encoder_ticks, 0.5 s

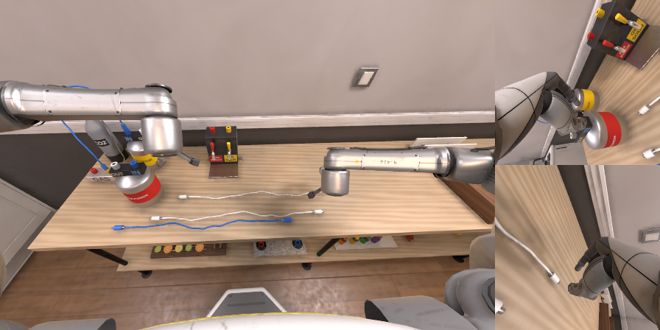R joints 58 71 -79 121 -157 86 -115, 538 -390 90, 3 -57 -82, 100 -2 5, 17, tips 15 27 134, 17 74 135, 7 47 80, -11 43 71. L joints 85 63 -77 127 -131 105 -115, 544 261 274, 6 57 -82, -100 2 -6, 17, tips 15 -28 134, 17 -74 136, 7 -47 80, -11 -43 71. Torso joints 786. Base. Camera 135 -5 664, 68 -4 -73, -5 -100 0
2707,2859,1146,3426,261,3030,744,17,15,27,134,17,74,135,7,47,80,-11,43,71,3020,2763,1171,3488,553,3241,744,17,15,-28,134,17,-74,136,7,-47,80,-11,-43,71,786,0,0,2048

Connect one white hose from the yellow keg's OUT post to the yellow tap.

2694,2848,1139,3405,243,3015,749,17,15,27,135,17,73,135,7,47,80,-11,43,71,2930,2701,1101,3456,430,3211,804,16,15,-28,134,16,-73,136,7,-47,80,-11,-43,71,786,0,0,2048
